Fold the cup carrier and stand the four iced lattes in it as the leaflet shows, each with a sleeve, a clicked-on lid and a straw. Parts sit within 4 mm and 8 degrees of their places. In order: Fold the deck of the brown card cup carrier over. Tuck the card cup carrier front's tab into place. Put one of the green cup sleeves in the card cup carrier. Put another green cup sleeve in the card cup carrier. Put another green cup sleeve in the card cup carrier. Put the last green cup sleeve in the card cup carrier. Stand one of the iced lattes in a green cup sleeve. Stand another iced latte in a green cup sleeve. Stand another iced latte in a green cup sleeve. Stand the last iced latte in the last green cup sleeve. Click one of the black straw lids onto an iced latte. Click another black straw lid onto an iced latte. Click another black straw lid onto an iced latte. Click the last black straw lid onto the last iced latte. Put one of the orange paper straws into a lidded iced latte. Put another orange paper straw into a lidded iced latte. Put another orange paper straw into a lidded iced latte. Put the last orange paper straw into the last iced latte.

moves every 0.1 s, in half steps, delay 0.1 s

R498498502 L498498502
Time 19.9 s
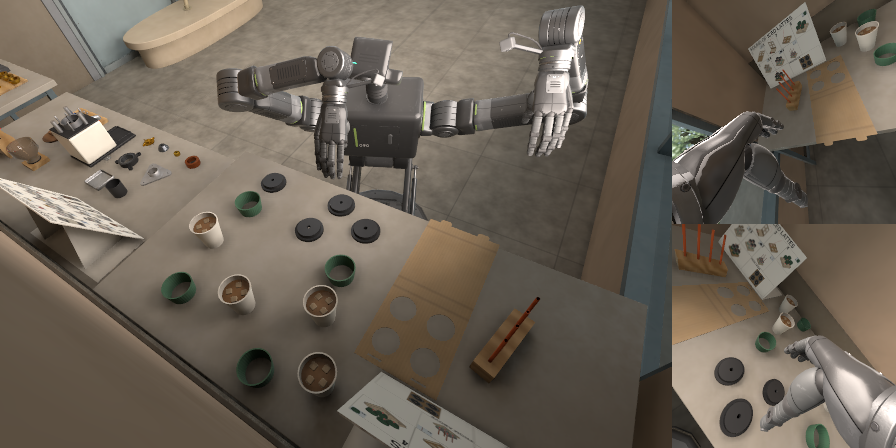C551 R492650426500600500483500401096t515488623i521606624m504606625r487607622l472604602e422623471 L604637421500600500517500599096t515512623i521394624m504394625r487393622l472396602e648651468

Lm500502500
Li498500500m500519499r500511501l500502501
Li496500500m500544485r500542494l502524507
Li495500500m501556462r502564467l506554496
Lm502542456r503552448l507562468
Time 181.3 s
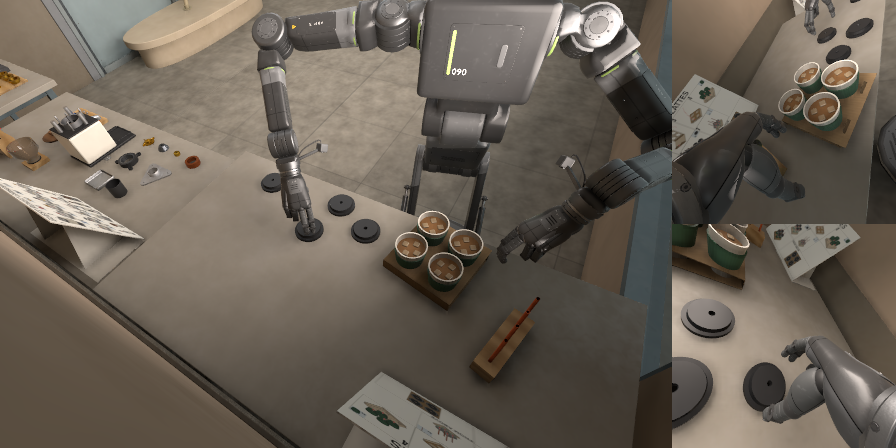C551 R463696416500600500523500403084t515498625i524596626m506596625r490540566l478539560e449606504 L593673364500600500597500523084t515503624i524403625m506403625r490460566l479461559e681644407

R502546500
R502552500
R502544498 L502498500
R502524498
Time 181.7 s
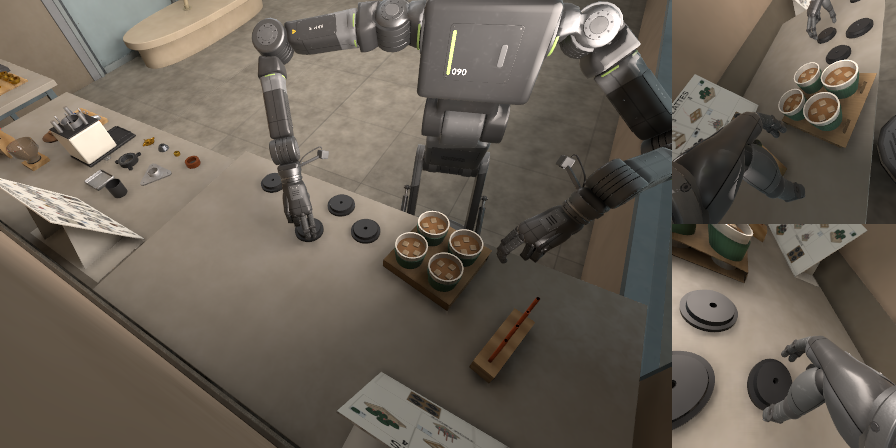C551 R463703416500600500523500403084t515498625i524596626m506596625r490540566l478539560e449608500 L593673364500600500597500523084t515503624i524403625m506403625r490460566l479461559e681644407

hold
hold
Rt500501500i500499500m500497500
Rt500506500i500493500m500492500
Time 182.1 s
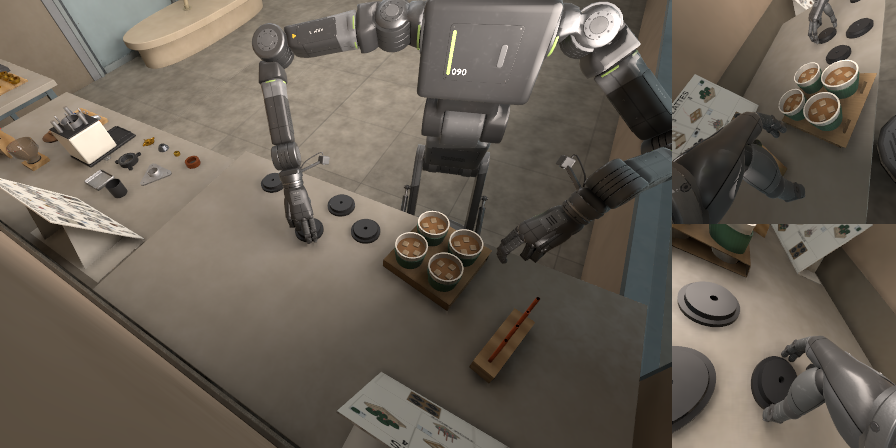C551 R463706415500600500523500403084t515498625i524596626m506596625r490540566l478539560e449610499 L593673364500600500597500523084t515503624i524403625m506403625r490460566l479461559e681644407

Rt500510500i500489500m500488500
Rt500509500m501495500
Rt500503500i500497500m501495500
Rt500499500i500502500m500499500
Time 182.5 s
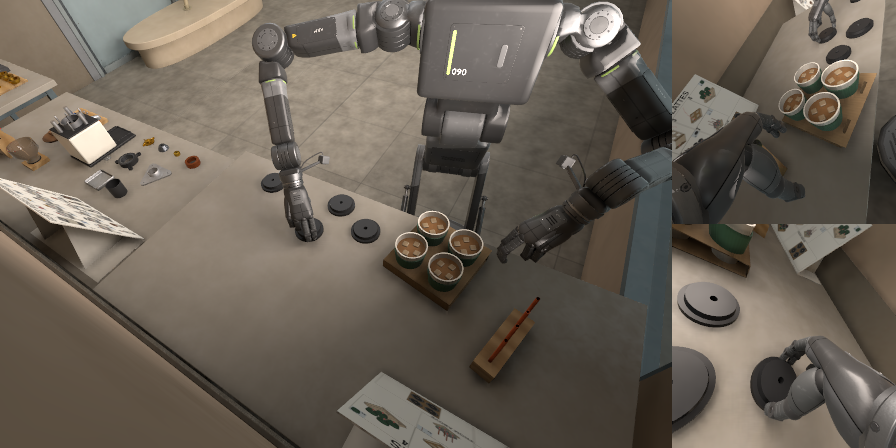C551 R463706415500600500523500403069t515504625i524586626m506589625r490540566l478539560e449610499 L593673364500600500597500523084t515503624i524403625m506403625r490460566l479461559e681644407

Rt500504500i499500500m500496500r500500499l501500499
Rt500509500i499497500m500494499r500500497l501500497
R500494502t500511500i500496500
R502472502t500511500i500495500m500492499r500500497l501500497
R505442497r500500497l501500497
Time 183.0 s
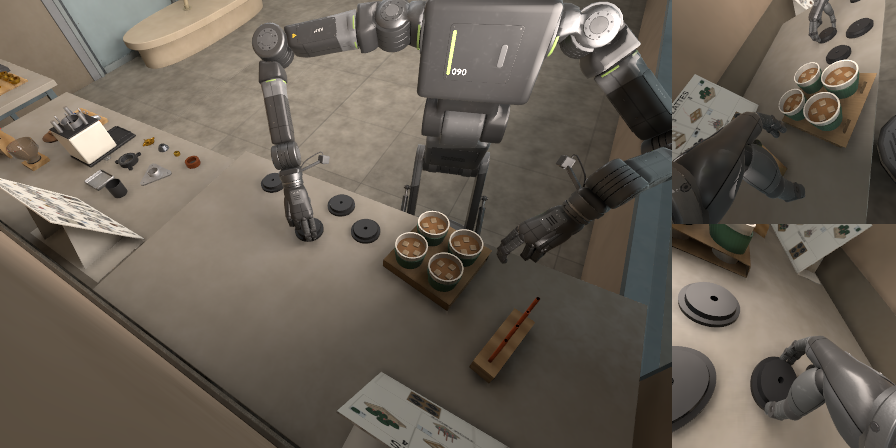C551 R463705416500600500523500403068t515505625i523586626m506589625r491540563l479539557e449609499 L593673364500600500597500523084t515503624i524403625m506403625r490460566l479461559e681644407

R522412487m500491499
R540400479r500500497l500500498
R564406465r499500497l500500498
R580422454e494492473
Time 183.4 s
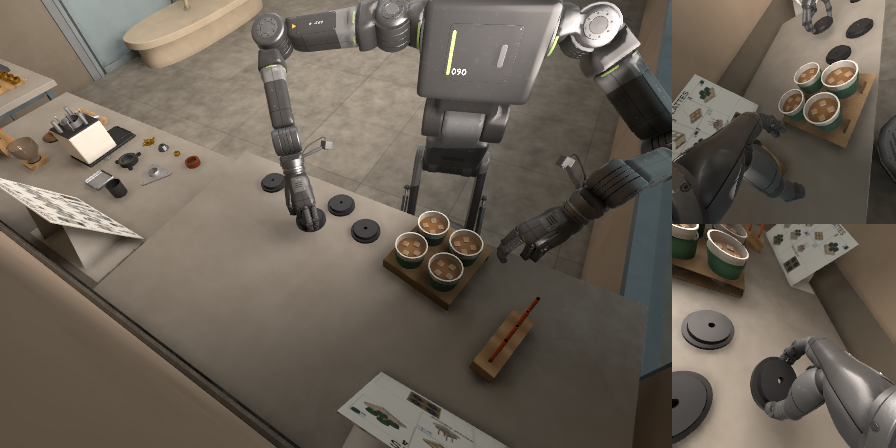C551 R468689413500600500523500403067t515505625i523586626m506589625r491540560l479539554e449605503 L593673364500600500597500523084t515503624i524403625m506403625r490460566l479461559e681644407

R594442444
R600456441r500501498l500501499
R606472442
R608478440500500498500
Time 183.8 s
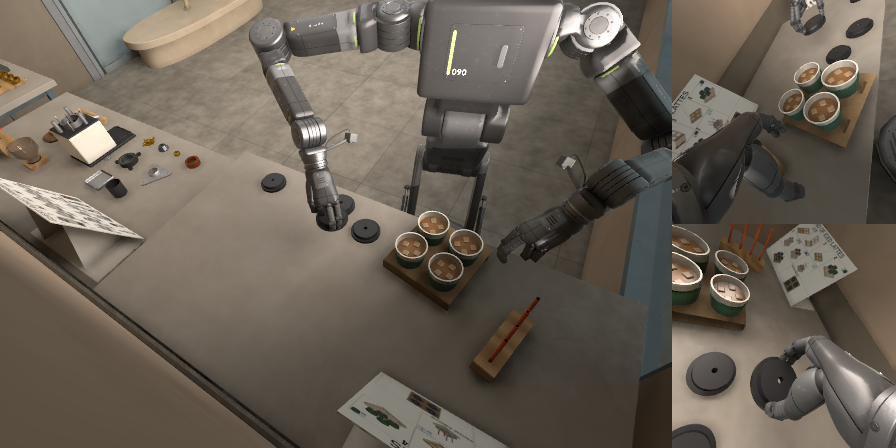C551 R486679402499600500523500403067t515505625i523586626m506589625r490540558l479540553e449605495 L593673364500600500597500523084t515503624i524403625m506403625r490460566l479461559e681644407

R608486440r500501499l500501499
R608490440
R608496441
R610498441t501511500r500501499l500501499e537522387
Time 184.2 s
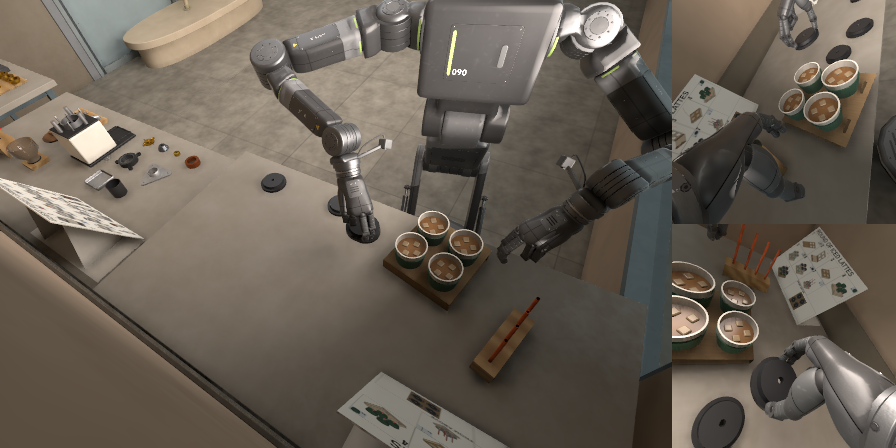C551 R506676390500600500523500403067t515505625i523586626m506589625r490541557l478541552e451610476 L593673364500600500597500523084t515503624i524403625m506403625r490460566l479461559e681644407

R608498441
R606498440
R608498440r499502499
R608498441
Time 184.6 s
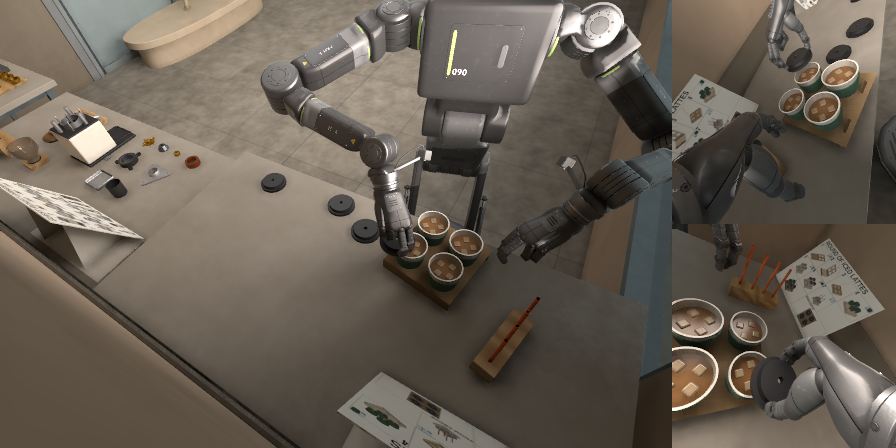C551 R527677378500600500523500403067t516505625i523586626m506589625r490542556l478542551e459615454 L593673363500600500597500523084t515503624i524403625m506403625r490460566l479461559e681644407

R604498444e576514408
R595498448
R576496457
R555498471
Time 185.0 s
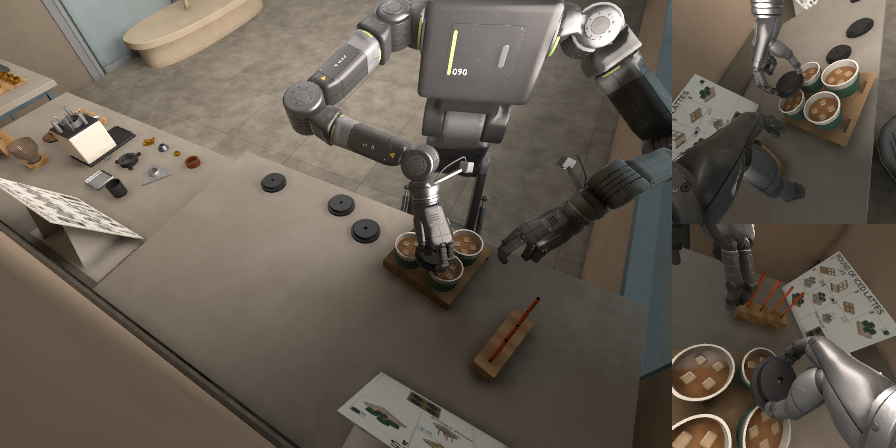C551 R547677367500600500523500403067t516505625i523586626m506588625r490543555l478542551e474618436 L594673363500600500597500523084t515503624i524403625m506403625r490460566l479461559e681644407

R530498485
hold
hold
hold
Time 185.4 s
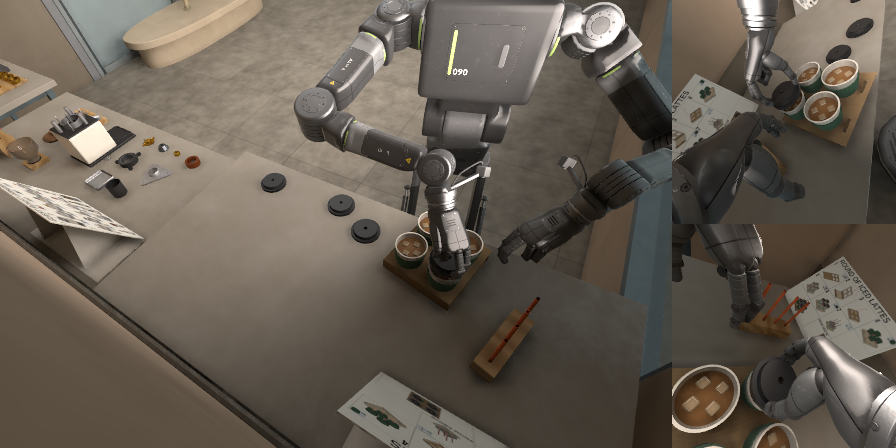C551 R553677364500600500523500403067t516505625i523586626m506588625r490543555l478542551e480620430 L594673363500600500597500523084t515503624i524403625m506403625r490460566l479461559e681644407

hold
hold
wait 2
R495498505
hold
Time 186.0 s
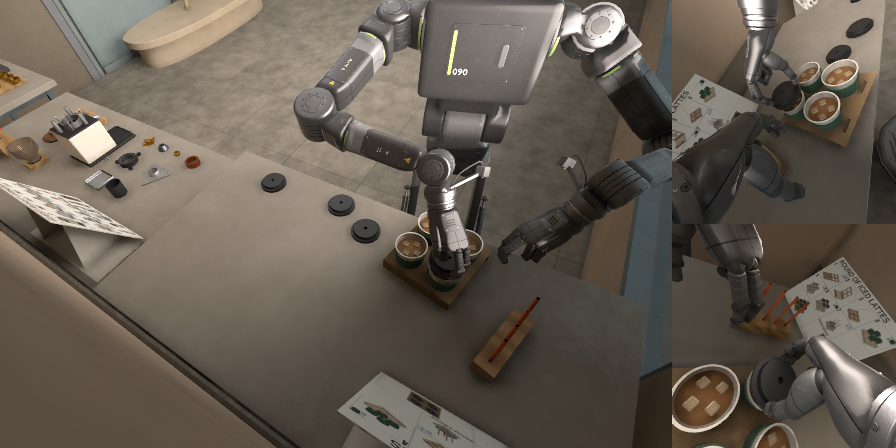C551 R553677364500600500523500403067t516505625i523586626m506588625r490543555l478542551e480620430 L594673363500600500597500523084t515503624i524403625m506403625r490460566l479461559e681644407

hold
hold
R498516500
R498534500
R498538502
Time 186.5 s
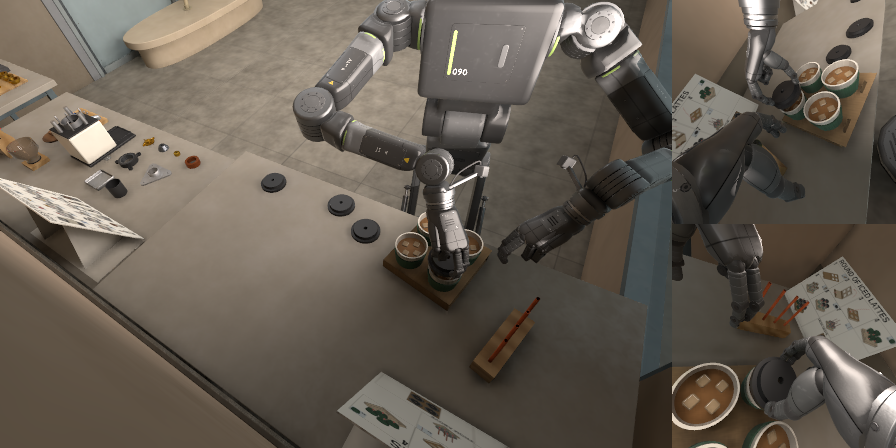C551 R552677364500600500523500403067t516505625i523586626m506588625r490543555l478542551e480620431 L594673363500600500597500523084t515503624i524403625m506403625r490460566l479461559e681644407

R498528502
R498520502
R498520502e505504497
R497522503
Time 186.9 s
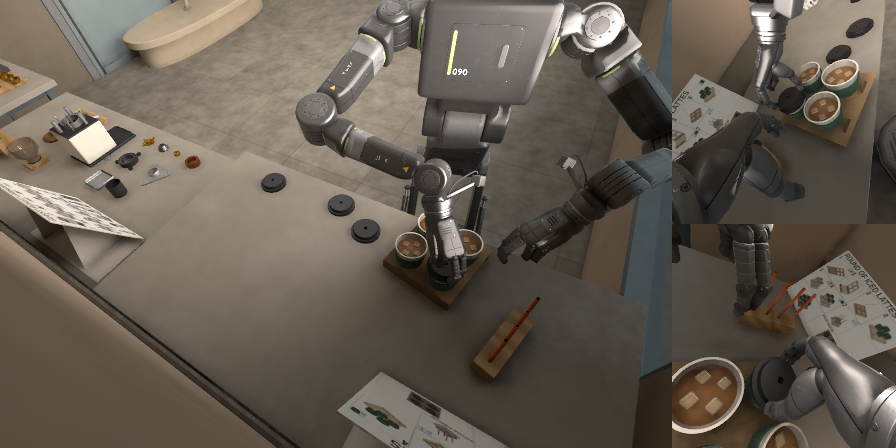C551 R552684364501600500523500403067t516505625i524586626m506588625r490543555l478542551e481624431 L594673363500600500597500523084t515503624i524403625m506403625r490460566l479461559e681644407

R497526503
R497526505502502502500
hold
R495524505
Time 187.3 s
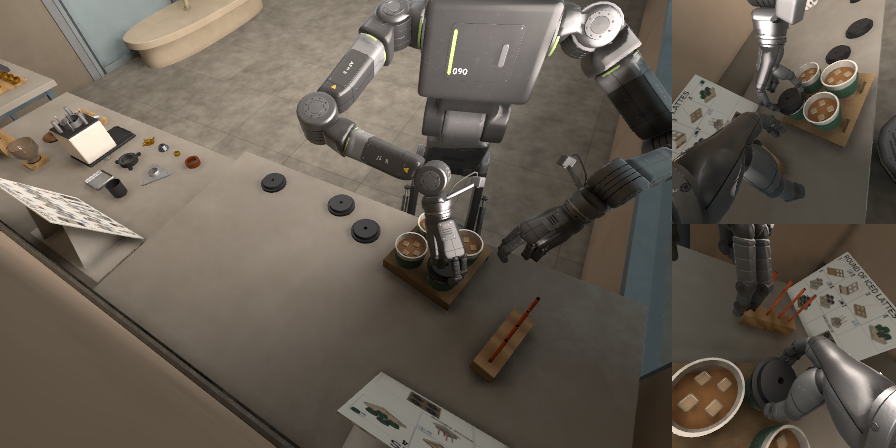C551 R553684363501600499523498403068t516503624i524585626m506588625r490543555l478542551e481624431 L594673364500600500597500523084t515503624i524403625m506403625r490460566l479461559e681644407

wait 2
R495518505
R495510505
R495502505
R495496505t500509500i500497500m500495500
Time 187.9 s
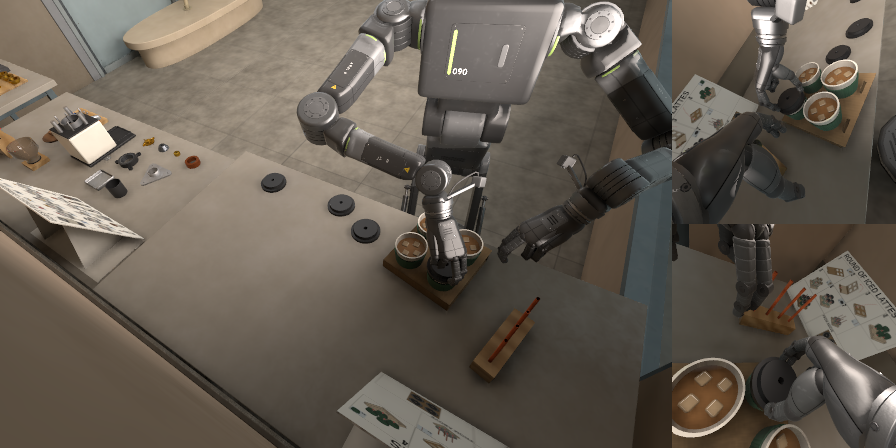C551 R552684363500600499523499403068t516504624i524585626m506588625r490543555l478542551e481624431 L594673364500600500597500523084t515503624i524403625m506403625r490460566l479461559e681644407

Rt500503500i500499500m500498500
Rt500499500i499500500m500500499
Rt500498500i500501500m500501500
Rt500497500i500502500m500502500
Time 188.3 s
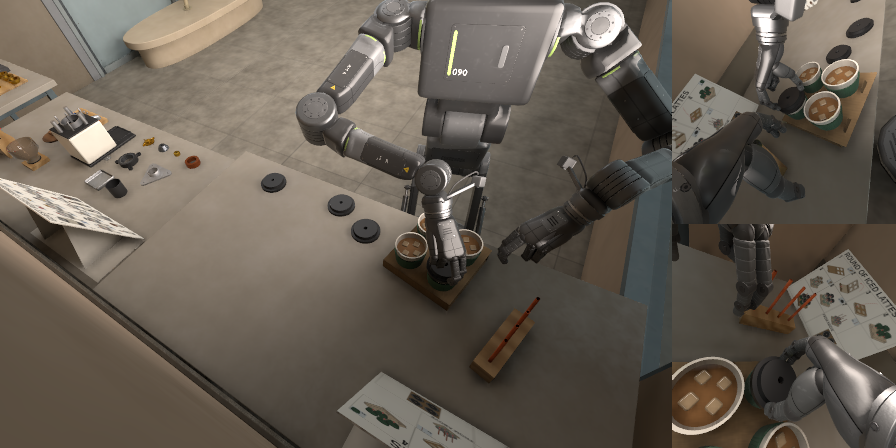C551 R552684364500600500523500403069t516504624i524586626m506589625r490543555l478542551e481623431 L594673363500600500597500523084t515503624i524403625m506403625r490460566l479461559e681644407

R498498502t500497500i500502500m500502500
Rt500495500i500507500m500505500r500499501l500499501
Ri500508500m500504500r500499502
Rt499498500i500508499r500498506l501498505
